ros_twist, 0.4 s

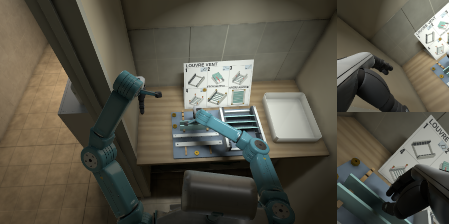R 684 -52 94, 7 0 -100, 100 -4 7, 14, tips 15 32 124, 21 61 126, 4 61 125. L 515 207 530, 0 0 -100, -100 0 0, 96, tips 15 12 123, 21 -106 124, 4 -106 125. Base. Camera -37 119 1216, 57 -1 -82, -7 -100 -4

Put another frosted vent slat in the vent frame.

right_twist: {linear: {x: 0.000, y: 0.000, z: -0.032}, angular: {x: 0.00, y: 0.00, z: 0.00}}
right_gripper: {position: 0.014}
right_thumb: {thumb_x: 0.000, thumb_y: 0.000, thumb_z: 0.000}
right_index: {index_x: 0.000, index_y: 0.000, index_z: 0.000}
right_middle: {middle_x: 0.000, middle_y: 0.000, middle_z: 0.000}
left_twist: {linear: {x: 0.000, y: 0.000, z: 0.000}, angular: {x: 0.00, y: 0.00, z: 0.00}}
left_gripper: {position: 0.096}
left_thumb: {thumb_x: 0.000, thumb_y: 0.000, thumb_z: 0.000}
left_index: {index_x: 0.000, index_y: 0.000, index_z: 0.000}
left_middle: {middle_x: 0.000, middle_y: 0.000, middle_z: 0.000}
cmd_vel: {linear: {x: 0.000, y: 0.000}, angular: {z: 0.000}}
